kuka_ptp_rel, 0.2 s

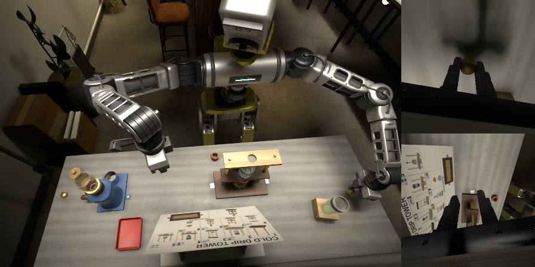R joints 118 62 -90 101 -72 110 -63, 400 -310 1152, 1 0 -100, -97 -26 -1, 32. L joints 73 61 -98 65 -88 66 -102, 471 473 806, 1 0 -100, 96 -28 1, 25. Torso joints 427. Base. Camera 641 -206 1705, -51 3 -86, 10 100 -2

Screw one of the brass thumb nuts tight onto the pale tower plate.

L: PTP_REL {A1 3.47, A2 3.51, A3 0.12, A4 10.94, A5 -2.99, A6 3.35, A7 7.86}
L: GRIP(14.9)
